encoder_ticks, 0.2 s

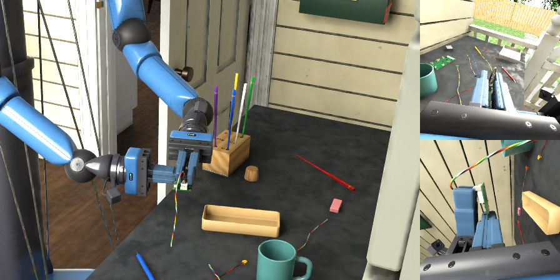R joints -1 -15 79 143 -31 123, 503 -136 155, 94 33 0, -1 1 -100, 0. L joints -27 14 63 86 -42 84, 531 -176 183, 33 -92 -23, -94 -34 1, 13. Torso joints 845. Base. Camera 1034 -1180 799, -37 82 -43, 90 43 5
2032,1881,2942,3678,1692,3446,0,1746,2202,2760,3024,1568,3005,13,845,0,0,2048

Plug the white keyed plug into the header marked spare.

2033,1881,2941,3681,1690,3439,0,1751,2208,2758,3015,1551,3041,3,845,0,0,2048
